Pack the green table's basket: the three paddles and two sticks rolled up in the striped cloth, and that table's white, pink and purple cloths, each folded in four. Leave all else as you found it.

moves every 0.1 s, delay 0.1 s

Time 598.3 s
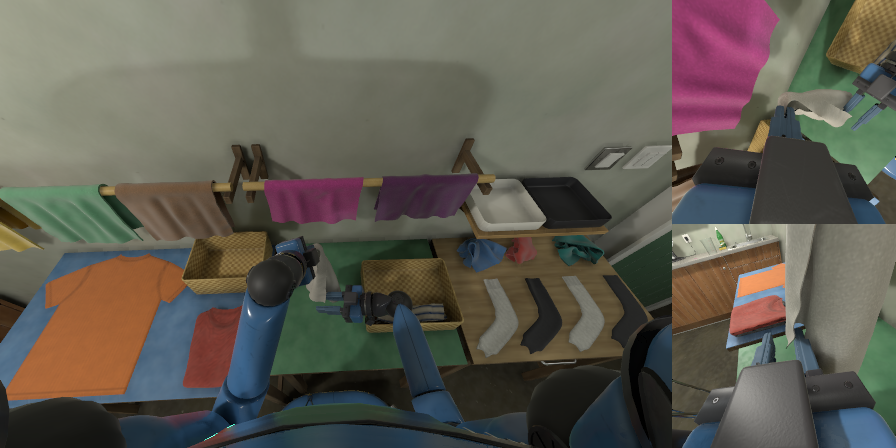C552 R486688322404525514514500599030e552653237 L482637336518569570528565429002e446653245 E497552

hold
hold
hold
hold
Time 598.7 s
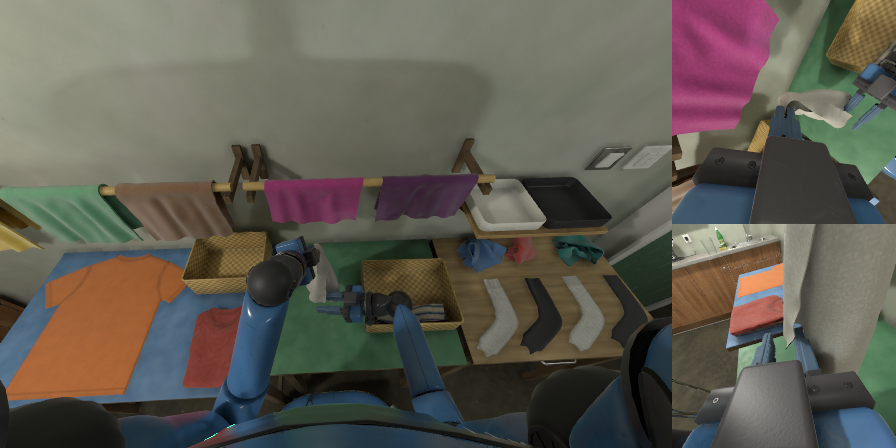C552 R486688322404525514514500599030e552653237 L482637336518569570528565429002e446653245 E497552

hold
R500500500500500500470
hold
hold
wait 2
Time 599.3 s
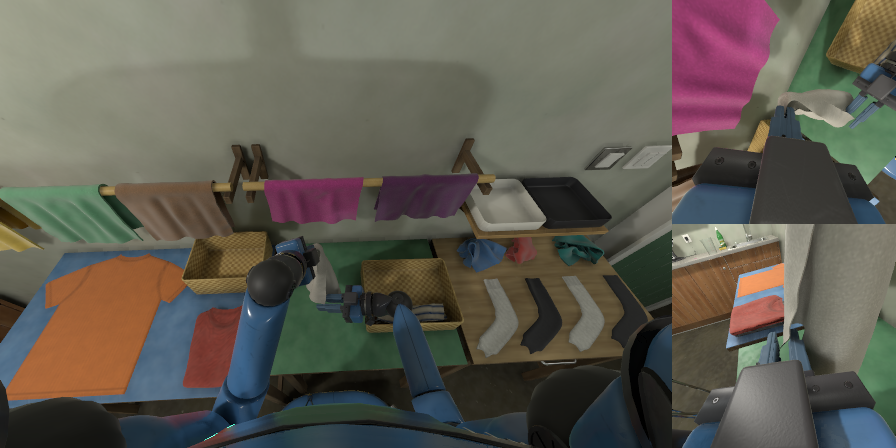C552 R486688322404525514514500599010e552653237 L482637336518569570528565429002e446653245 E497552

hold
hold
hold
hold
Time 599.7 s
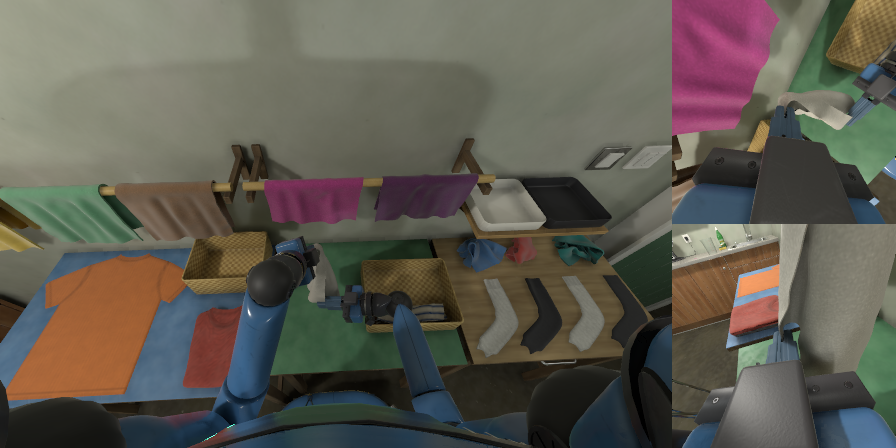C552 R486688322404525514514500599002e552653237 L482637336518569570528565429002e446653245 E497552

hold
hold
hold
hold
R503497501502501497500 L498501500
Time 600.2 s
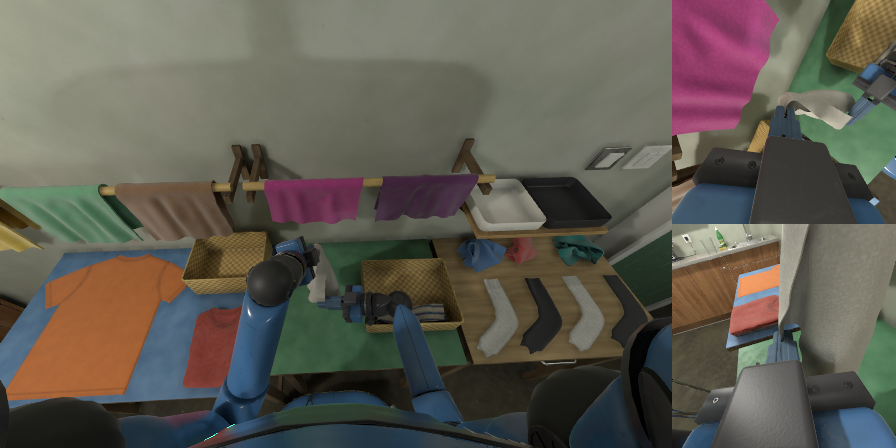C552 R486688322404525514514500599002e552653237 L482637336518569570528565429002e446653245 E497552

R507494502505502494500 L496502499500500501500
R510492502506503492500 L495501499
R512491503506504491500 L494501499500501501500
R513490504507505490500 L493502499500501502500
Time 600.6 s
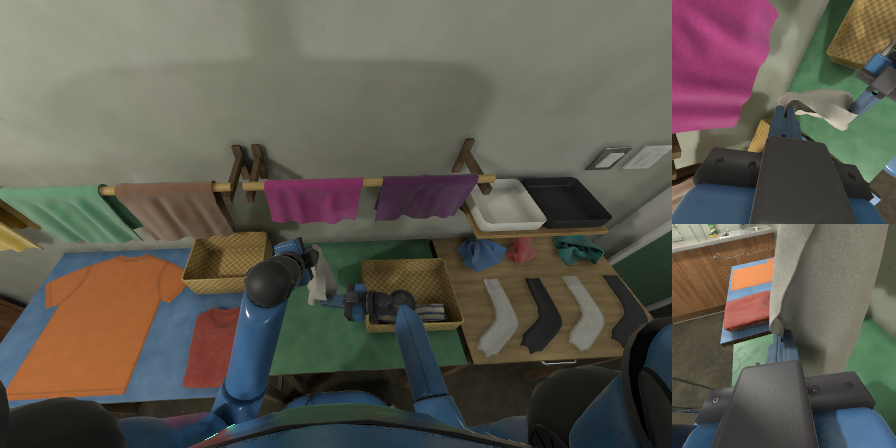C552 R488686322407532518516493598002e552653233 L481638336517569570527565429002e446654244 E497552

R513490504508504489500 L492502499500501502500
R513490504508504488500 L492502499500501502500
R514490504508504487500 L492503499500501502500
R513489504508504487500 L492503499500500502500
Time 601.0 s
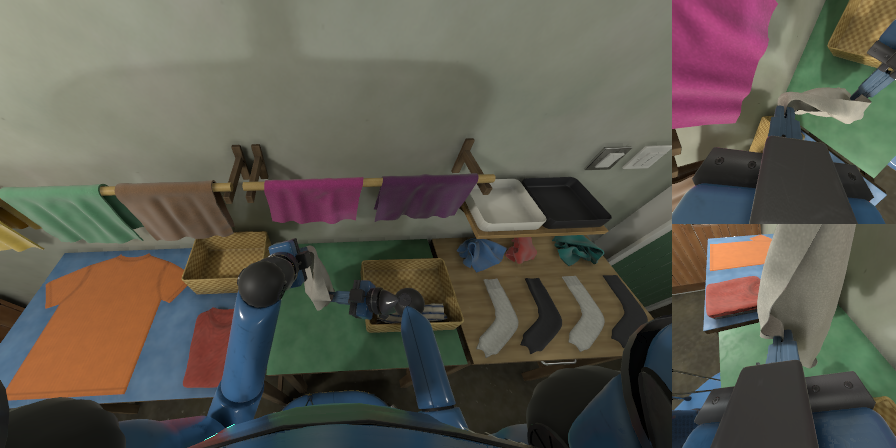C552 R494681324415545528521479596002e552652228 L478639336517570570524566428002e445654242 E497552

R513488505507504487500 L491503499500500502500
R512489505506504488500 L492503499499501502500
R510489504506503488500 L492504499499501502500
R508489504506503487500 L491505499500501503500
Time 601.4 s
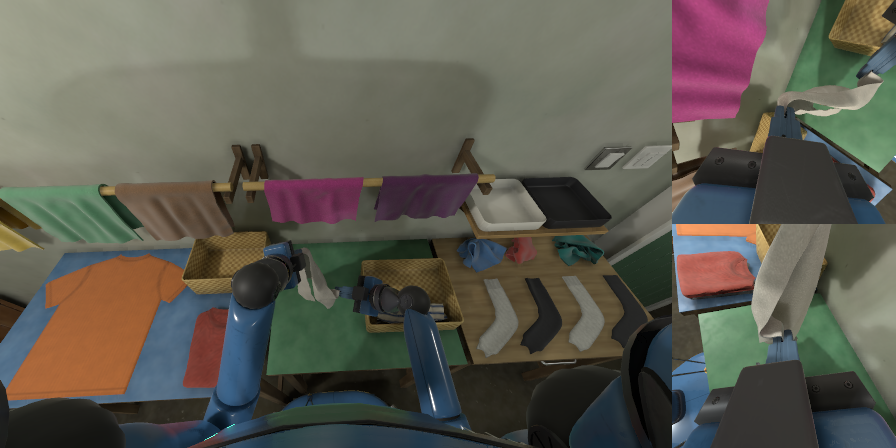C552 R500676326428557538521465591002e553652225 L474640335516571569521566428002e444654241 E497552

R507488505506504487500 L491506498500501503500
R507487505506504486500 L490508498499501503500
R507486505505503486500 L490509498498501504500
R507485506505503486500 L490510498498502504500
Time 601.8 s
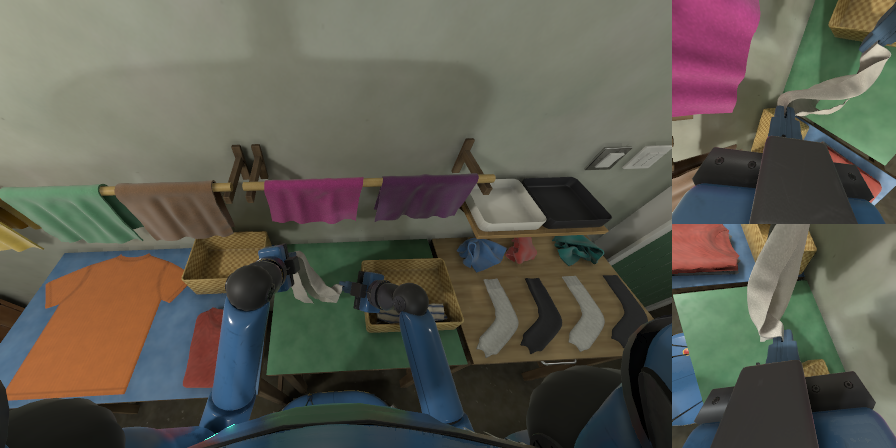C552 R504671328443567547517453587002e555652225 L470643335514572568517566427002e443654238 E497552

R507485507505504485500 L489512498498502504500
R506486507505504485500 L489513498498501504500
R506486506504503485500 L490512498498501504500
R506486505503503486500 L490511498498502504500
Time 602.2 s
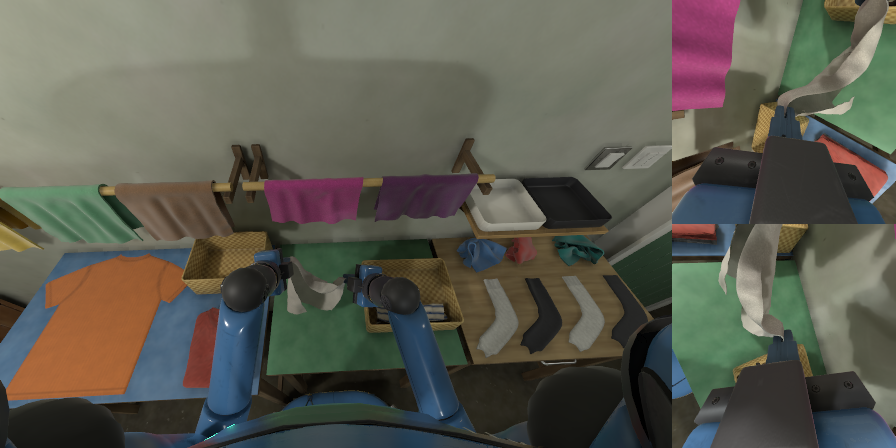C552 R507664331462574555510444582002e556653230 L465648334511575565511564424002e442654235 E497552

R505486506503503487500 L491511498498502504500
R504488505502503488500 L492510498498501504500
R504490504502503489500 L493509498498501503500
R503492504502502491500 L494507498499501502500
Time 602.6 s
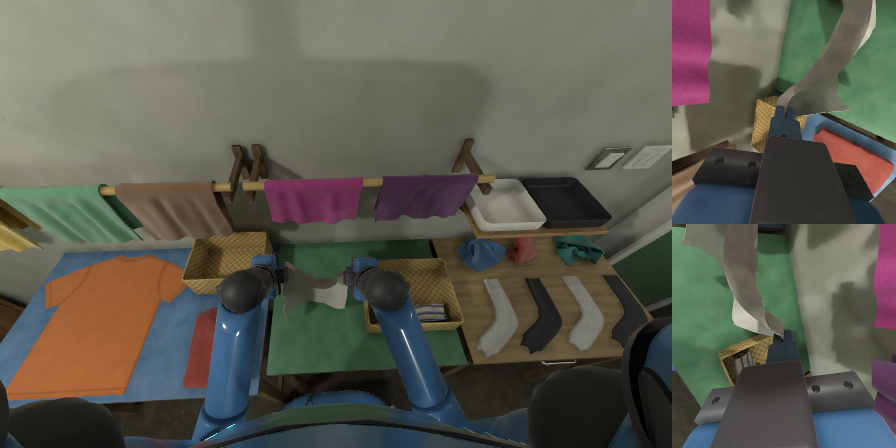C552 R510659333480578559501440580002e554654238 L461653333508577563506563422002e442653232 E497552

R502494503501501494500 L495505499499501502500
R501496501500501497500 L498503499
hold
hold
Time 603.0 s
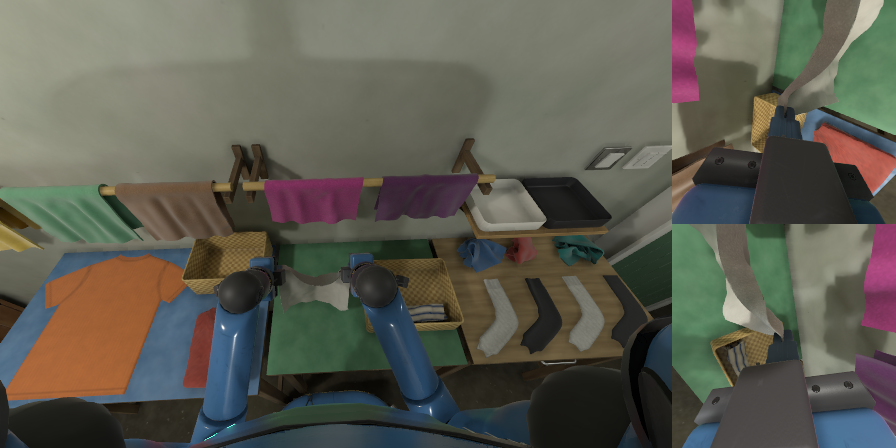C552 R511656334490579561497439579002e552654242 L459656333506579561503561421002e442653231 E497552

L500499500
hold
hold
hold
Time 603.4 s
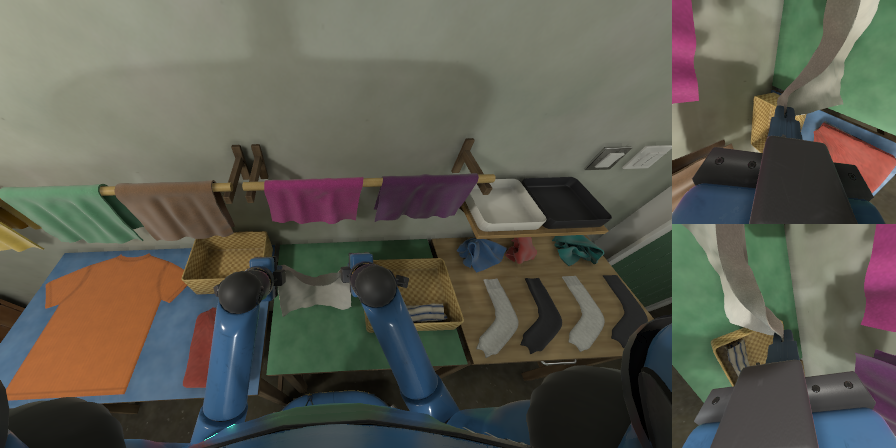C552 R511656334490579561498439579002e551654242 L459656333506579561503561421002e441653231 E497552

hold
hold
hold
hold
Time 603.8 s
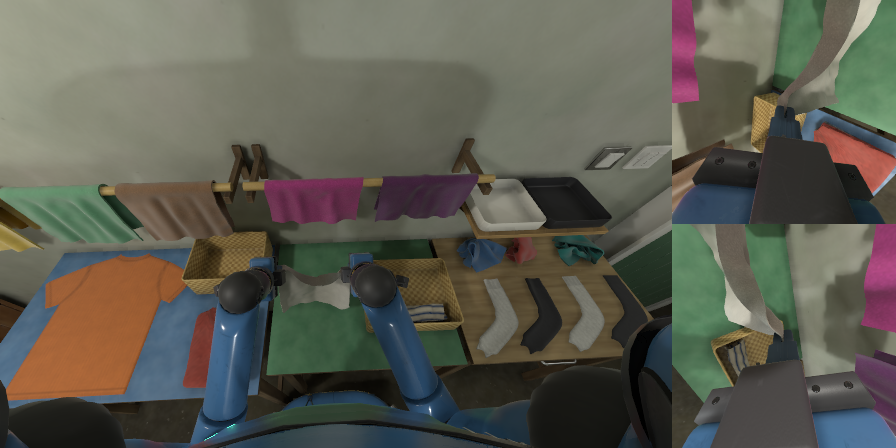C552 R511656334490579561498439579002e552654242 L459656333506579561503561421002e442653231 E497552

hold
hold
hold
hold
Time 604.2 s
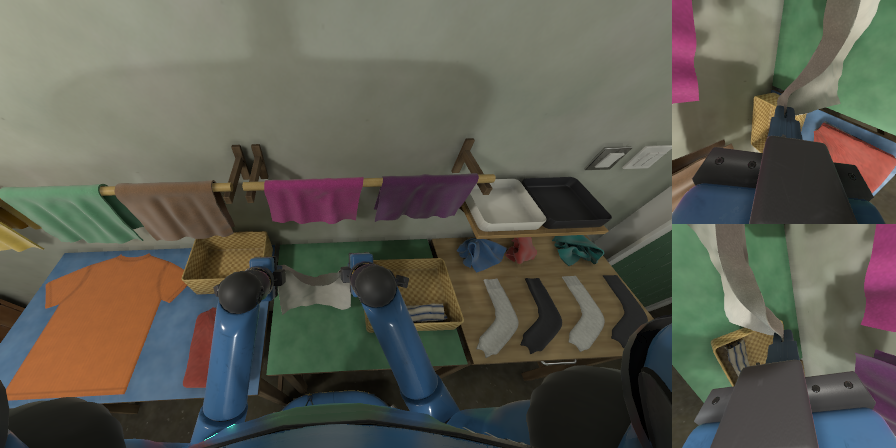C552 R511656334490579561498439579002e552654242 L459656333506579561503561421002e442653231 E497552

hold
hold
hold
hold
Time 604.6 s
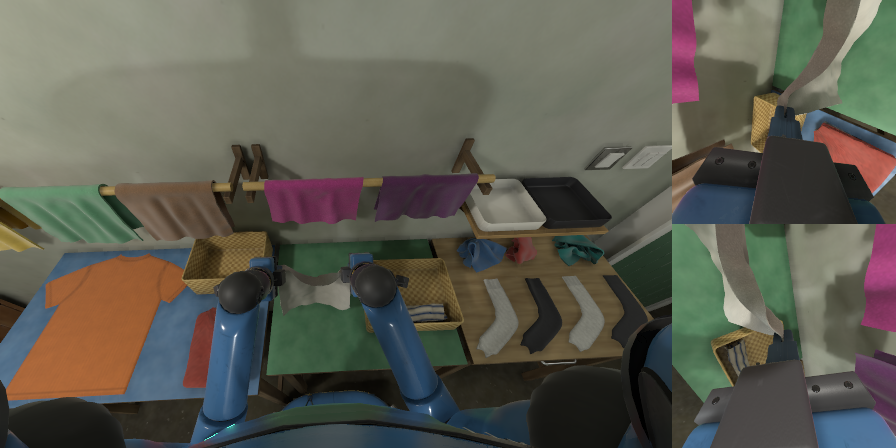C552 R511656334490579561498439579002e552654242 L459656333506579561503561421002e442653231 E497552

hold
hold
hold
L500500501
R501501498500502501500 L500501504500502502500
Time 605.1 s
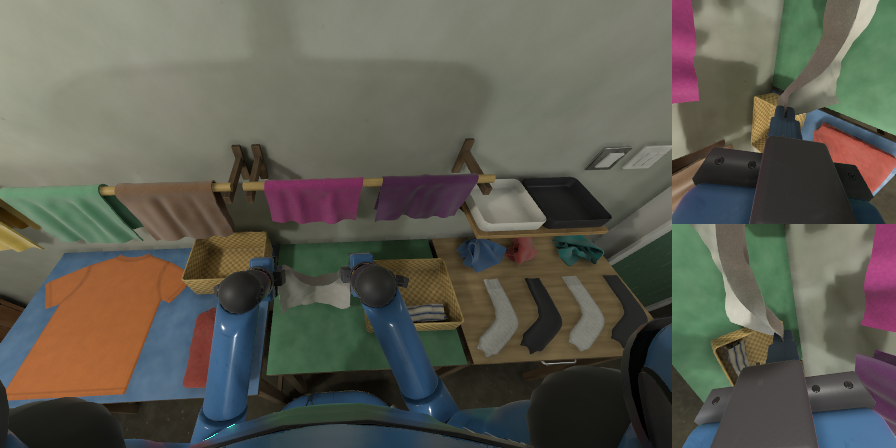C552 R511656334490579561498439579002e552654242 L459656333506579561503561421002e442653231 E497552

R501502497499505502500 L500501508499504505500
R501502496498507503500 L500502511499505507500
R501503496498509503500 L500503513499506508500
R501504495498510503500 L500503515499506508500
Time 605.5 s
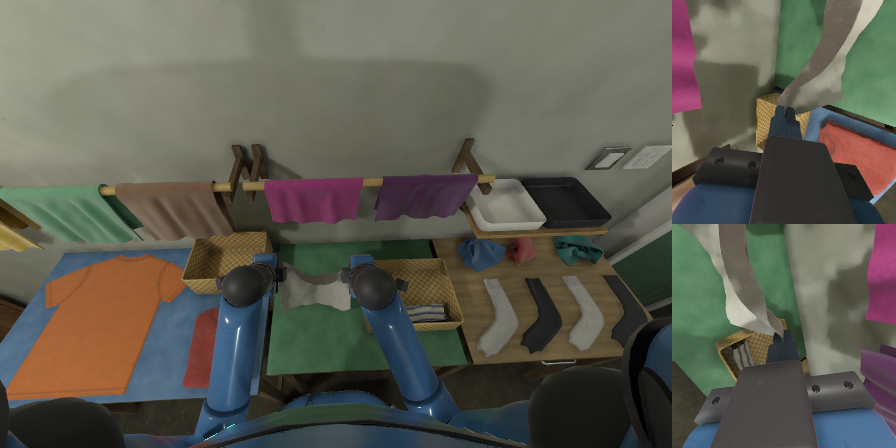C552 R511656334491579561503439579002e552654242 L459656335505579561497561421002e442654235 E497552

R502504494498510504500 L500503516499507509500
R502503494498510505500 L500503515499507509500
R501503494498511505500 L501503514499508508500
R501504494498510505500 L501503514498508508500
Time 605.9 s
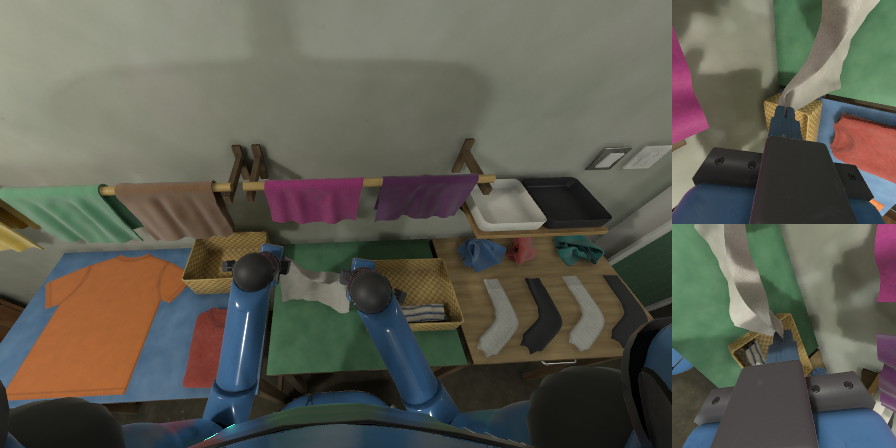C552 R512658331496581559521443579002e552654241 L459658343500581559479557421002e444654242 E497552

R501504494498509505500 L501503513498508507500
R500504495498509505500 L502504512498508506500
R500504495498508505500 L503504511498508506500
R500505494498508506500 L506504511498509506500
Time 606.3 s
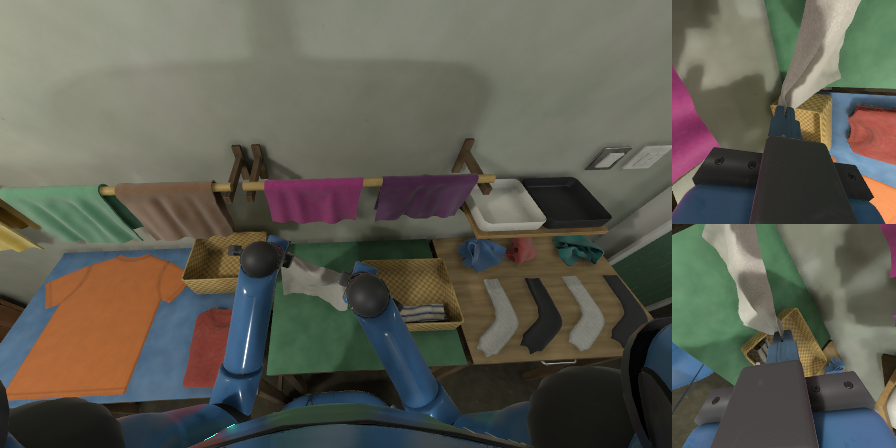C552 R512660328498582557537447577002e553654240 L460660349498582557463552423002e445653249 E497552

R500505493498509506500 L509504511498509506500
R501505493497509506500 L511505510498509506500
R501506493497509506500 L511506510498509505500
R500506493497509506500 L512506511497509505500
